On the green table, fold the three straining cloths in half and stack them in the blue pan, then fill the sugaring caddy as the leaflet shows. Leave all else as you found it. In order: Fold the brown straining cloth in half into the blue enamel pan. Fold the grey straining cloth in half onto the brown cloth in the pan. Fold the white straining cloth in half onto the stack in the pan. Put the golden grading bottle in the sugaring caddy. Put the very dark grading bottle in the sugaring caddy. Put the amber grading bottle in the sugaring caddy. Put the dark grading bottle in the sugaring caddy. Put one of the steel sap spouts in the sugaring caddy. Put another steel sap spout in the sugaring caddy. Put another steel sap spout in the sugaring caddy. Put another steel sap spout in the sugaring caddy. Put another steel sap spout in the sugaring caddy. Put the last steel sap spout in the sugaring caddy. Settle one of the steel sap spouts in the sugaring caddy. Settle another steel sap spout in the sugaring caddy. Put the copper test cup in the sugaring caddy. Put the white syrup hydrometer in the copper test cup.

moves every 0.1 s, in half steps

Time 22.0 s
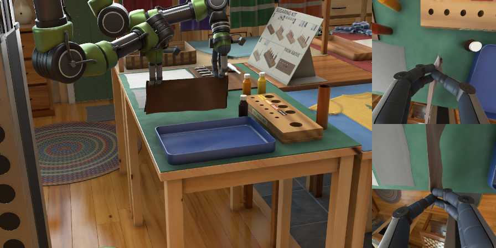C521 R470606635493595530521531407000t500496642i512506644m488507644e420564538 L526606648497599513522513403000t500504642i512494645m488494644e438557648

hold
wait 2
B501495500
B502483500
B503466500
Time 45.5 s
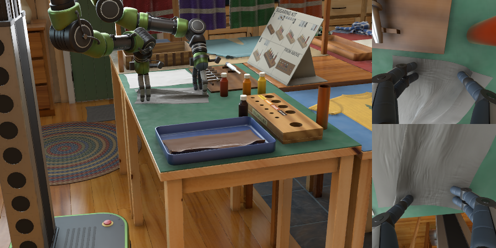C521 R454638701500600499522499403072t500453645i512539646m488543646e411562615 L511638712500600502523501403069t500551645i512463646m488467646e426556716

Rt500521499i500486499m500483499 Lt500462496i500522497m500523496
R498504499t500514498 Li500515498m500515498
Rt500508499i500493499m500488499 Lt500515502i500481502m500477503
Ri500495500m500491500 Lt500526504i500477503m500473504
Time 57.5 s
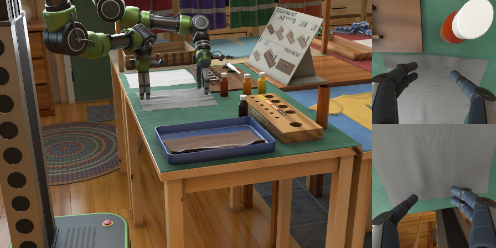C521 R456634693500600498515498401063t500459645i512539646m488540647e408563609 L514634703500600501516501401064t500541646i512460647m488460647e427555713

R505514496502498501500 L503514499
R508518496502496501500 L504518501501496503500
R508516496 L503518499
R505512496 L503514499
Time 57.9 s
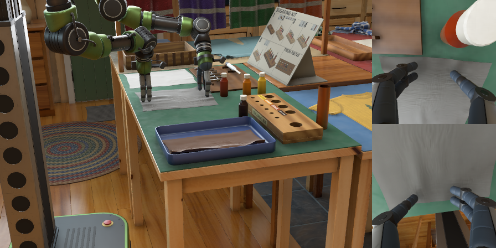C521 R457636693500600499517499401063t500459645i512540646m488540647e408563609 L515636703499600502517502402064t500541646i512460647m488460647e430554713

R501506498501498498500
hold
R498500499
hold
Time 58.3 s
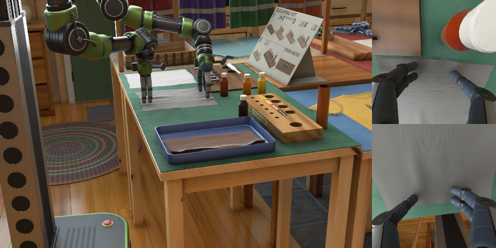C521 R457637693500600499518499402063t500459645i512540646m488540647e408563609 L515637703499600502518502402064t500541646i512460647m488460647e431554713

hold
L498500499
R498502499 L498502499
R498506499 L498506499
R498510499 L498508499
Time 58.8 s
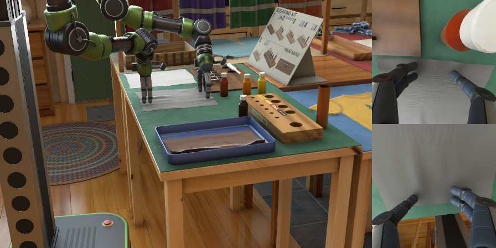C521 R457638693500600499518499402063t500459645i512540646m488540647e408563609 L515638703499600502518502402064t500541646i512460647m488460647e431554713

R498512499 L498510499
R498512499 L497512501
L497510501
R499510497
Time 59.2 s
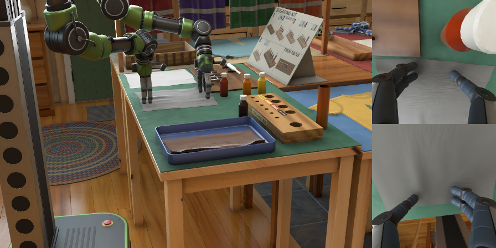C521 R457638693500600499518499402063t500460645i512540646m488541646e409563610 L515638703500600501518501402064t500541645i512460646m488460646e432553713

L497508501
Rt500498501
Rm500499501
Rt500497501
Lt500501500
Lm500499500
Rm500499500
Rt500499500 Lt500500501m500501500
R498508499t500504500i500497500m500497500 Lt500495500i500504500m500503500
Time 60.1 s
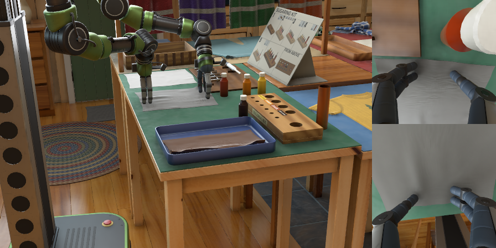C521 R457638693500600500518500402063t500460645i512540646m488540646e409563610 L515638703499600501518502402063t500541645i512460646m488460646e432553713

Rt500508499i500494500m500494500 Lt500491500i500507500m500506500
Rt500510499i500493500m500493500 L497506501t500489498i500509499m500508499
Lt500490499
Rt500506500 Lt500494500i500507500
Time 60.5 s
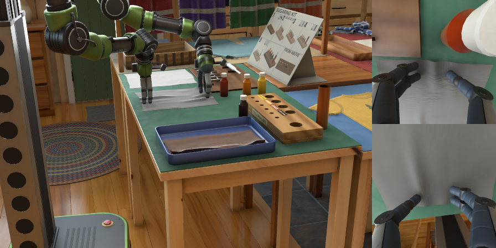C521 R457638693500600499517499402056t500466645i512538646m488540647e409563610 L515638703499600502518502402050t500532644i512463646m488467646e432553713

Rt500503500 L496506499i500507500m500503500
Rt500501500i500496500m500494500 L496508499t500500501i500504500m500500501
Rt500498500i500499500m500496500 Lt500504501i500501501m500497501
Rt500496501i500499500m500498500 Lt500506501i500499501m500495501
Rt500496501i500501500 Lt500507501m500494501
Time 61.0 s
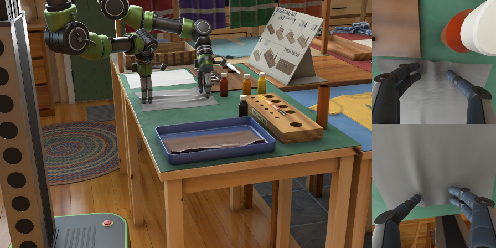C521 R457638693500600499518499402055t500466645i512537647m488539647e409563610 L515638703500600502518502402050t500532645i512464646m488467646e432553713

Rt500495501i500501500m500497500 L496508499t500508500i500498500
Rt500494501 Lt500509500m500495500
Lt500508501m500495500
Rt500493501m500496500 Lt500507501i500498501m500494500
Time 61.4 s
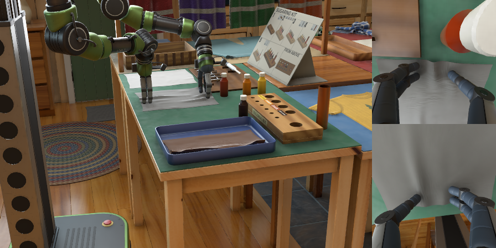C521 R457638693500600499518499402055t500465645i512537646m488539646e409563610 L515638703500600502518502402056t500536645i512464646m488464646e432553713

hold
Rt500492501 Lt500507501
Rt500491501 Li500497501
Rt500492501i500499500m500494500 Lt500502501i500499501m500503501
Rm500493501 Lt500496500i500503500m500503500
Rm500493501 L496508499t500491499i500507499m500507499
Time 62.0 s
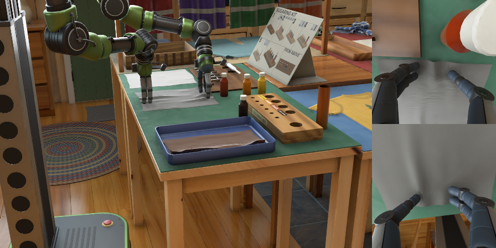C521 R458638693500600499518499402056t500464645i512536646m488538647e409563610 L515638703500600502518502402057t500537645i512464647m488461647e432553713

Rm500493500 Lt500488498i500510499m500509499
Li500509499
R497506501m500493499 Lt500494499
Rt500497500m500496499 Lt500499500i500508500
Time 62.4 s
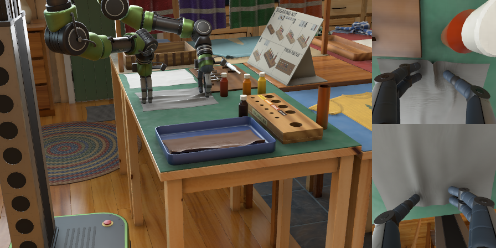C521 R458638692500600499518499402056t500463646i512536646m488537647e409563610 L515638703500600502518502402042t500526644i512466646m488469646e432553713

Rt500506499i500495500m500494499 Lt500502501i500506500m500501500
Rt500513498i500490499m500492499 Lt500506501i500502500m500499500
R497508501t500515497i500488498m500489498 Lt500508502i500500501m500497501
Rm500491499 Lt500509502i500499501
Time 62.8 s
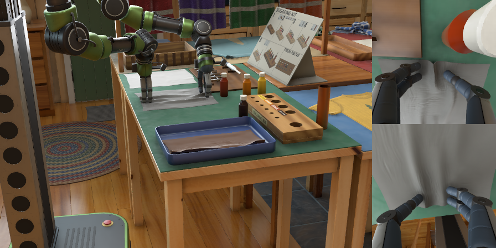C521 R457638693500600499518499402041t500473644i512531646m488531646e409563610 L515638704499600502518502402043t500528644i512467646m488469646e431553713

Rt500505499i500493499 Lt500509502m500496501
Rt500500501i500495500 Lt500510501
Rt500498502i500499501m500496501 Lt500510501m500497500
Rt500498502 Lt500510501m500497500
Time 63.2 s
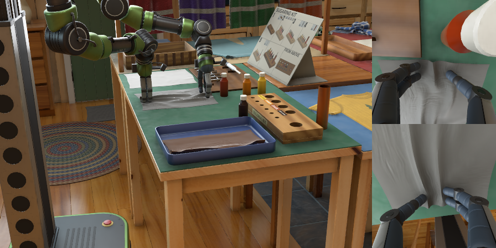C521 R457638693500600499518499402034t500477643i512526645m488530646e409563610 L515638703500600502518502402050t500533645i512466647m488467647e431553713

R498508499t500497502
Rt500497501
R498508499 Lt500507501
Lt500503501
Rt500495501i500501500m500498500 Lt500495499i500504499m500504499
R497506501500500500500t500492501i500504500m500501500 Lt500489498i500509499m500509499
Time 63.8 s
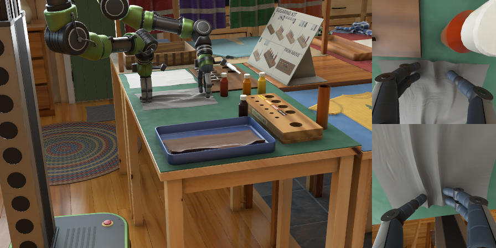C521 R457638693500600499518499402034t500477644i512526646m488530646e409563610 L515638703500600502518502402052t500535645i512466647m488465646e432553713

Rt500490501i500506500m500503500 Lt500485497i500512498m500512498
Rt500489502i500506501 L496508499t500487497i500513498
Rt500489502i500506501m500503501 Lt500494499i500512499
R498506499t500489502i500505501m500503501 L495508497t500500501m500502501
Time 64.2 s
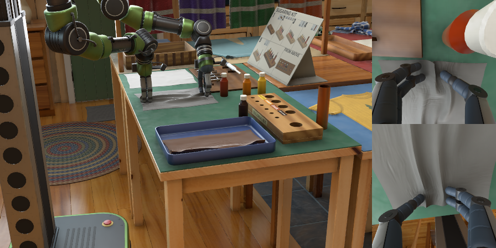C521 R457638693500600499518499402042t500472645i512531646m488531646e409563610 L515638704499600503518503402031t500521642i512468646m488477645e431553713

Rt500488501m500503501 Lt500503502i500509500m500499501
Rt500488501i500504501 L496508495t500503502i500508500
R499508497t500489501m500503501 Lt500503501
Lm500498501
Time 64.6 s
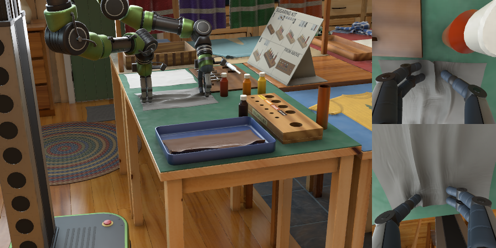C521 R457638693500600499518499402050t500465645i512532647m488532646e409563610 L515638704500600503518503402033t500522644i512468646m488476646e431553713

Rm500503501 Lt500504501i500507500
Rt500499501i500500501m500501501
Rt500505499i500496499m500496499 Lt500505501i500506500m500497500
Rt500512498i500491498m500491498 Lt500507501i500504500m500495500
Rt500517496i500487497m500488497 Lt500508501i500502500m500494500
R498508496t500515497m500489498 L495508497t500508501
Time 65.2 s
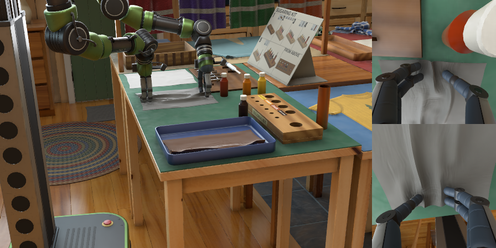C521 R458638693500600499518499402036t500472644i512525645m488526645e409563610 L515638704500600503518503402039t500525644i512467646m488472646e432553713

Rt500508499i500494500m500493500 Lt500509502m500497501
R498506496t500502501i500498501m500496501 Lt500509502i500503501m500497501
Rt500499502m500498501 Lt500509502
R498508496i500500501 L495508497t500510502i500504501
Rt500499501 L495508497t500509501
